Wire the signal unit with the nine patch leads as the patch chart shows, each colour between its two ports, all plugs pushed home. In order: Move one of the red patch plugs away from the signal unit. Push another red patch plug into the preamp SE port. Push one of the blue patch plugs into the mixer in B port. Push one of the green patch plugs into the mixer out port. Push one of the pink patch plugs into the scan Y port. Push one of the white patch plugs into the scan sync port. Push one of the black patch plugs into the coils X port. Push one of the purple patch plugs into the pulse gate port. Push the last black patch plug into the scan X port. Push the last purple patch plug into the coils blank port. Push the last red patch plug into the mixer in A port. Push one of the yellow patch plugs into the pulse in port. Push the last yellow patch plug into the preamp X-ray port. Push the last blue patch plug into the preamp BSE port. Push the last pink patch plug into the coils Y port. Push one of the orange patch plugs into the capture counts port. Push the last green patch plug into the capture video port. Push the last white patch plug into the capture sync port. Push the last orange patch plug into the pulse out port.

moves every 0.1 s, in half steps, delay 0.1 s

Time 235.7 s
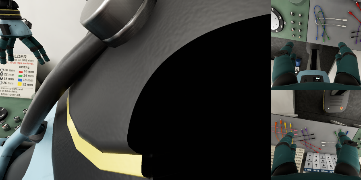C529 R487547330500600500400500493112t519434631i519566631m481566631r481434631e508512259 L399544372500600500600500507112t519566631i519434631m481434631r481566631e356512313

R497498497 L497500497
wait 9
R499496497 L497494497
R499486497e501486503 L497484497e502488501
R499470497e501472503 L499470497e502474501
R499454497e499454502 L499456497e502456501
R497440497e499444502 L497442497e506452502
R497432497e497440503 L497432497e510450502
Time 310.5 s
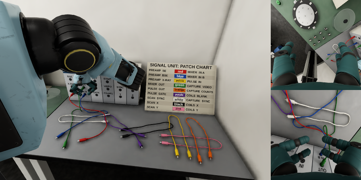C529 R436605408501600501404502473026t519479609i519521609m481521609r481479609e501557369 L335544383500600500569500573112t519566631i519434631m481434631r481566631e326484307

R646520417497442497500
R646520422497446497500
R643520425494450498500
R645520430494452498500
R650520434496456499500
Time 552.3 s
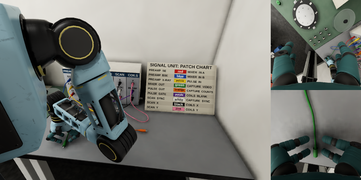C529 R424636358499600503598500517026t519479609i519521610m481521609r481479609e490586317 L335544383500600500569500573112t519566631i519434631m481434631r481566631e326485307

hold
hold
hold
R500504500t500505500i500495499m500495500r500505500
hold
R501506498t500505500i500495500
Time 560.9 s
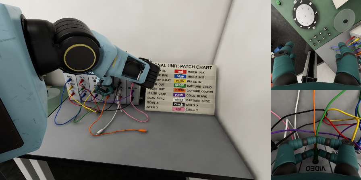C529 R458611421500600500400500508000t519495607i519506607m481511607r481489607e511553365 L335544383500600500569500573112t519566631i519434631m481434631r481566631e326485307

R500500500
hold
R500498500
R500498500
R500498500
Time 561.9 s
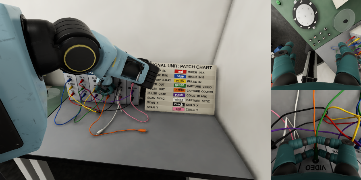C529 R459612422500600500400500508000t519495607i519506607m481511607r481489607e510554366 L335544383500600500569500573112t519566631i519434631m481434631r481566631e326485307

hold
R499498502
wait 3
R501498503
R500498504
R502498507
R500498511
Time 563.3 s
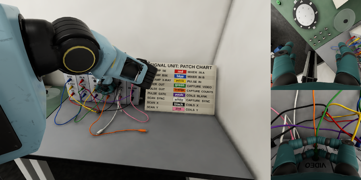C529 R459611425500600500400500508000t519495607i519506607m481511607r481489607e509554367 L335544382500600500569500573112t519566631i519434631m481434631r481566631e326485307

hold
R500500506
R500500500
R500500496
R500498494
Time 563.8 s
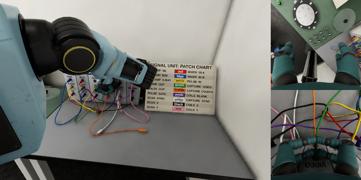C529 R459611425500600501400500508000t519495607i519506607m481510607r481489607e509554367 L335544382500600500569500573112t519566631i519434631m481434631r481566631e326486307

R498498493
hold
hold
hold
R499498497t500507494i500488489m500487490r500513490
Rt500498498i500498496m500496496r500505496
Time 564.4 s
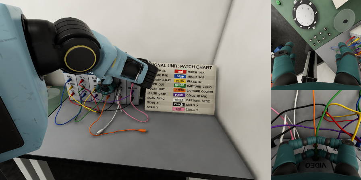C529 R459611424500600500400500508000t519495607i519506607m481511607r481489607e510554366 L335544383500600500568500573112t519566631i519434631m481434631r481566631e326485307

Rt500489501i500511501m500506501r500494501
Rt500486502i500515502m500510502r500491502
R499498497t500487503i500516503m500511503r500490502
R501494498i500509502m500507502
R500486496t500498501i500503501m500503501r500498501
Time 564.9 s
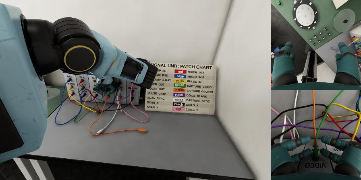C529 R459611424500600500400500508024t519480609i519520609m481520609r481480609e509554366 L335544383500600500568500573112t519566631i519434631m481434631r481566631e326485307

R500474494
R499462491
R500454483501498498500m500499500
R499450446503490499500
R499454410503478499500
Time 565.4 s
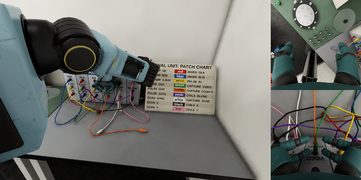C529 R459604422500600501400500507026t519479610i519521610m481521609r481479609e512551366 L335545383500600500569500573112t519566631i519434631m481434631r481566631e326485307

R500468396501448498500
R501486404499416497500
R501504417497394497500
R502514424497384497500
R504522425497382497500
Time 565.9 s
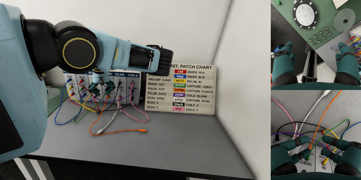C529 R459601405501600503408502461026t519479610i519521610m481521609r481479609e521540362 L335544383500600500569500573112t519566631i519434631m481434631r481566631e326485307

R507526424498382499500
R509532424498382499500
R509536424497382497500
R509540429497382497500
R510544433497384497500
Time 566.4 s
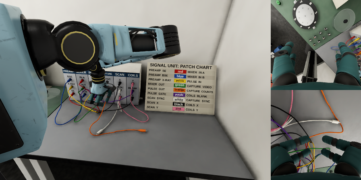C529 R460608390501600502468503405026t519479610i519521610m481521609r481479609e525524361 L335544383500600500569500573112t519566631i519434631m481434631r481566631e326485307

R512550438499384497500
R511554442499384497500
R511558448499384497500
R510558457499386497500
R507558469499398497500
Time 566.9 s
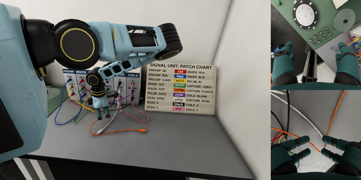C529 R462619379501600502548501412026t519479610i519521610m481521609r481479609e525524361 L335544383500600500569500573112t519566631i519434631m481434631r481566631e326485307

R505554476499414497500
R504542484499442497500
R502530490501466498500
hold
hold
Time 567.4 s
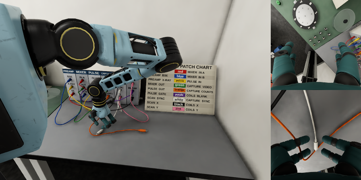C529 R463629375502600502584499446026t519479610i519521610m481521609r481479609e526534358 L335544383500600500569500573112t519566631i519434631m481434631r481566631e326485307

hold
hold
hold
R497500501
R495502502
R494508504
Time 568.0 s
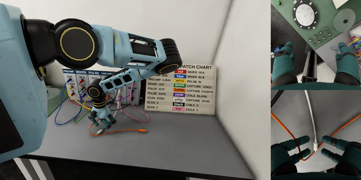C529 R463629375502600502584499446026t519479610i519521610m481521609r481479609e526535358 L335544383500600500569500573112t519566631i519434631m481434631r481566631e326485307

R494514504502500501500
R494522504
R495528502
R496530499e496542482
R499528497
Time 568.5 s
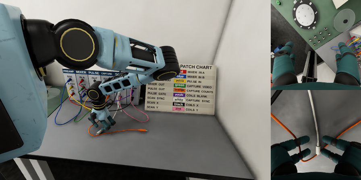C529 R462633377502600503584500446026t519479610i519521610m481521609r481479609e525540356 L335544383500600500569500573112t519566631i519434631m481434631r481566631e326485307

R500522496
R501514498
R499508497
hold
Rm500501500
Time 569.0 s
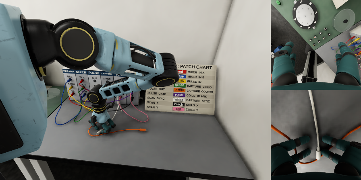C529 R462637377502600503584500446026t519479610i519521610m481520609r481480609e525545354 L335544383500600500569500573112t519566631i519434631m481434631r481566631e326485307

R501502498r500499500
hold
Rm500501501
Rt500505500i500495500m500496501r500504501
R501504498
Rt500505500i500495500m500496501r500504501
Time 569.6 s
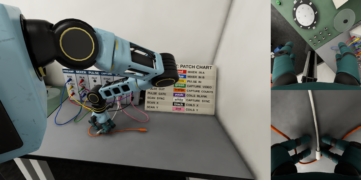C529 R462637377502600503584500446019t519483610i519518609m481518608r481482608e525545354 L335544383500600500569500573112t519566631i519434631m481434631r481566631e326485307

R501506498t500505500i500495500m500496501r500504501
Rt500505500i500495500m500496501r500504501
R501508498t500505500i500495500m500496501r500504501
Rt500505500i500495500m500496501r500504501
R503508499t500505500i500495500m500501501r500499501
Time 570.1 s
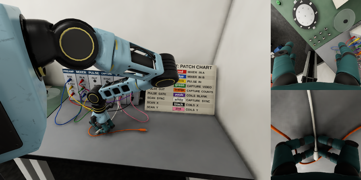C529 R462637377501600503584500446005t519490609i519512609m481513608r481487608e525545354 L335544383500600500569500573112t519566631i519434631m481434631r481566631e326485307

Rt500505500i500495500
R503510497t500505500i500495500
Rt499500500i500499500
Rt500504496i500493495m500494497r500506497
Rt500508493i500487489m500487491r500513491
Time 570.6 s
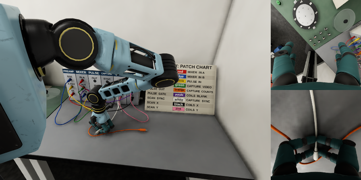C529 R462637377502600503584500446000t518494608i519508609m481513607r481487607e525545353 L335544383500600500569500573112t519566631i519434631m481434631r481566631e326485307

R503508499t501511491i500483485m500483487r500517487
R503502499m500485489
R503494499i500485487r500515489
R503484499
R501470498
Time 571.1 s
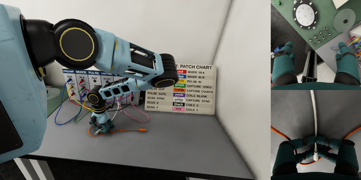C529 R462637377502600503584500446000t519495607i519506607m481511607r481489607e525545354 L335544383500600500569500573112t519566631i519434631m481434631r481566631e326485307

R499462497
R500458496
R500462496
R501472496
R501482498
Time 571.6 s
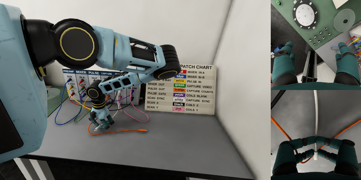C529 R462630376502600503584500446000t519495607i519506607m481511607r481489607e526539356 L335544383500600500569500573112t519566631i519434631m481434631r481566631e326485307

hold
hold
R499498497
hold
hold
R499490497500508500500
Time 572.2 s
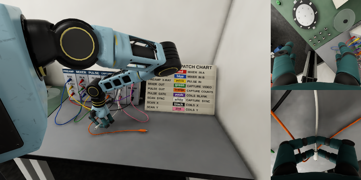C529 R462629377502600503584500446000t519495607i519506607m481511607r481489607e526537357 L335544383500600500569500573112t519566631i519434631m481434631r481566631e326485307

R498478495500520500500
R495460496500546500500
R492444497502570501500
R487434506502592501500
R484432513500604500500
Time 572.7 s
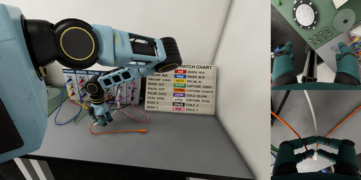C529 R461623376502600503571501430000t519495607i519506607m481511607r481489607e526532358 L335544383500600500569500573112t519566631i519434631m481434631r481566631e326485307

R483436517500610500500m500485488
R484438515500612500500
R484442513502614501500
R487444512502614501500
R488448515502614501500
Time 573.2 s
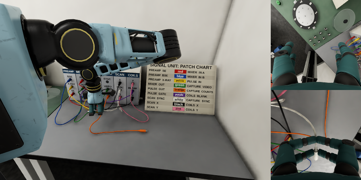C529 R458610380503600502503501400000t519495607i519506607m481511607r481489607e525527361 L335544383500600500569500573112t519566631i519434631m481434631r481566631e326485307

R490452515499614502500r500515488
R493456519499614502500
R496458522501616503500
R499460525501616503500
R502464530501614503500
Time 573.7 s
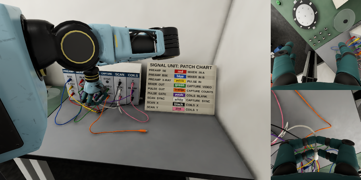C529 R456600384503600500423502436000t519496607i519506607m481511607r481489607e525523362 L335544383500600500569500573112t519566631i519434631m481434631r481566631e326485307

R503468539501612503500
R503470555501606503500
R509476586504580501500
R511482615504548501500
R510498623
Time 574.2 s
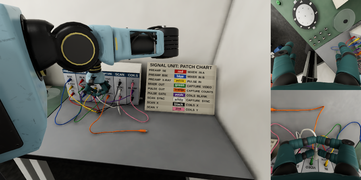C529 R456594394500600499400500498000t519496607i519506607m481511607r481489607e524527362 L335544383500600500569500573112t519566631i519434631m481434631r481566631e326485307

R507512614
R502524586
R502528558505498498500
R502524530
R502516511
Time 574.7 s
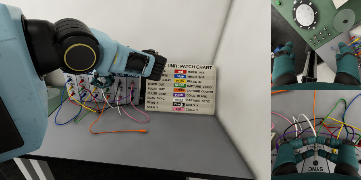C529 R458596416500600499400500508000t519496607i519506607m481511607r481489607e516546365 L335545383500600500569500573112t519566631i519434631m481434631r481566631e326485307

hold
R501504498
hold
hold
hold
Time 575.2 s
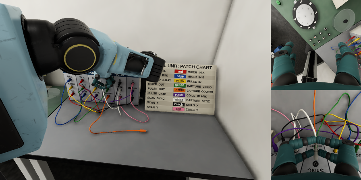C529 R458599418500600501400500507000t519496607i519506607m481511607r481489607e515547365 L335544383500600500569500573112t519566631i519434631m481434631r481566631e326485307

R499498497502500501500
hold
hold
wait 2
R501498503500502500500
R502496507
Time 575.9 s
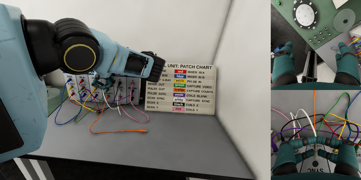C529 R458599418500600502400500507000t519496607i519506607m481511607r481489607e515547365 L335544383500600500569500573112t519566631i519434631m481434631r481566631e326485307

R502496511500504500500
R502498511
R501498509
R502498507
hold
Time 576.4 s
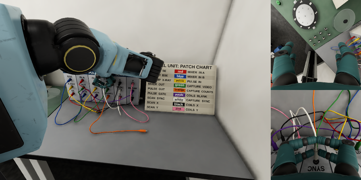C529 R459599420500600502400500509000t519496607i519506607m481511607r481489607e514547366 L335544383500600500569500573112t519566631i519434631m481434631r481566631e326485307

R500498500t500509493
hold
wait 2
R500500500
hold
R499498502
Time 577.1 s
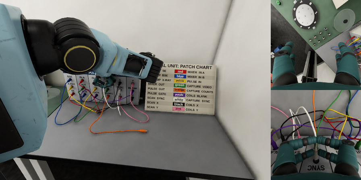C529 R459599421500600502400500509000t519496607i519506607m481511607r481489607e514548366 L335544383500600500569500573112t519566631i519434631m481434631r481566631e326485307

hold
hold
hold
R500498500
hold
R499498502
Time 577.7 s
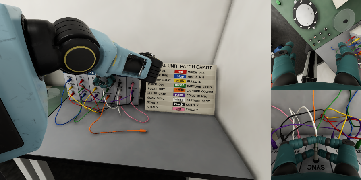C529 R459599422500600502400500509000t519496607i519506607m481511607r481489607e513548367 L335544383500600500569500573112t519566631i519434631m481434631r481566631e326485307

hold
R499498502
hold
R501498503
hold
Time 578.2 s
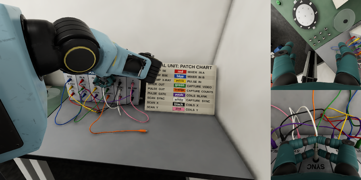C529 R459599422500600502400500509000t519496607i519506607m481511607r481489607e513548367 L335544383500600500569500573112t519566631i519434631m481434631r481566631e326485307

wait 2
R501498503
R500498504
R502498507
R500498511
R501498513
R502498518
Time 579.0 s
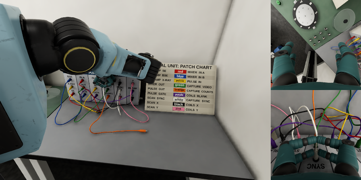C529 R459599423500600502400500509000t519496607i519506607m481511607r481489607e512549367 L335544383500600500569500573112t519566631i519434631m481434631r481566631e326485307

R502498518
R502500518
R501500513i500485487
hold
R502498505
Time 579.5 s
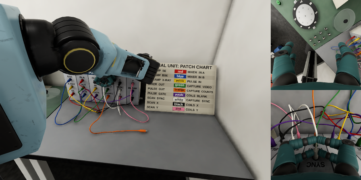C529 R459599425500600502400500509000t519496607i519506607m481511607r481489607e511549368 L335544383500600500569500573112t519566631i519434631m481434631r481566631e326485307

R501498498
R500498496
R501498492
hold
R500498494498500499500
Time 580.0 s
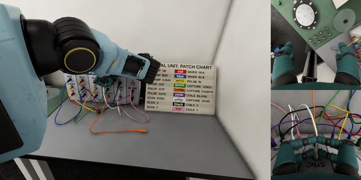C529 R459599424500600502400500509000t519496607i519506608m481511607r481489607e512549368 L335545383500600500568500573112t519566631i519434631m481434631r481566631e326485307

hold
hold
hold
R500498496m500485488r500515488
Rt500503496i500491491m500490492r500510492
R499498497t500492501i500504499m500501499r500499499
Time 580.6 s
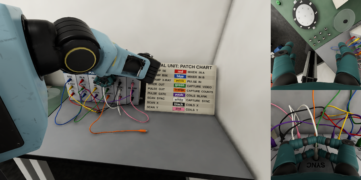C529 R459599424500600501400500509000t519496607i519506608m481511607r481489607e512549368 L335545383500600500569500573112t519566631i519434631m481434631r481566631e326485307

Rt500486502i500514501m500509502r500491502
R499496497t500486503i500515502m500510502r500490502
R501494496t500489502i500512502m500510502r500491502
R500484496t500495501i500505501m500504501r500496501
R500476494t500498500
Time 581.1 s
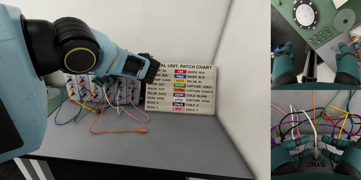C529 R459598424500600501400500509025t519479609i519520609m481521609r481479609e511549368 L335544383500600500569500573112t519566631i519434631m481434631r481566631e326485307

R500464489
R503456480501502503500
R514460452501508503500
R530472419500514504500
R537484405499524502500e580330461
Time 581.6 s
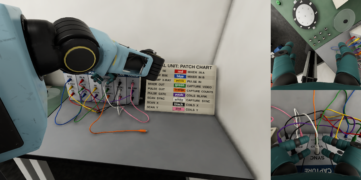C529 R461591418499600502401499513026t519478609i519521609m481521609r481479609e518542365 L335545383500600500569500573112t519566631i519434631m481434631r481566631e326485307

R535498411499534502500e552270474
R535508423497546503500e512276485
R533516433495554502500e491332484
R547526432494564504500
R568540421497578503500
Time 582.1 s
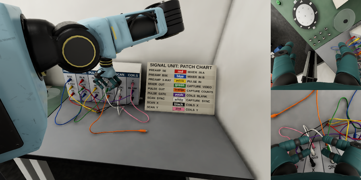C529 R468593403499600502409498542026t519478609i519521609m481521609r481479609e523503360 L335545383500600500568500573112t519566631i519434631m481434631r481566631e326485307

R589554409497586503500
R601564405497590503500
R604574408497588503500
R606580416497588503500
R605588424495586502500
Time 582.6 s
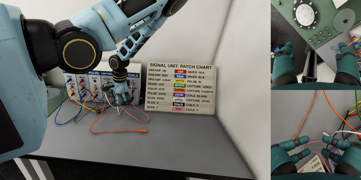C529 R486605387498600502446497584026t519478609i519521609m481521609r481479609e522491353 L335544383500600500569500573112t519566631i519434631m481434631r481566631e326485307

R602592433496586500500
R589592443496582500500
R572588456497574501500
R547570471498554499500
R525548484498534499500
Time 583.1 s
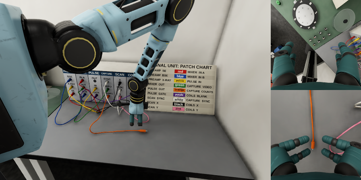C529 R504624375496600500501500600026t519478609i519521609m481521609r481479609e524496354 L335544383500600500569500573112t519566631i519434631m481434631r481566631e326485307

R511526493
hold
hold
R499500497
hold
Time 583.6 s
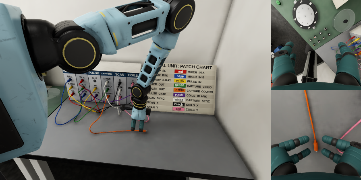C529 R506629374496600500511500599026t519478609i519521609m481521609r481479609e526502355 L335544383500600500568500573112t519566631i519434631m481434631r481566631e326485307

hold
R500506496502494501500
R500514496502490501500
R500524496502488501500
R500530496501488498500
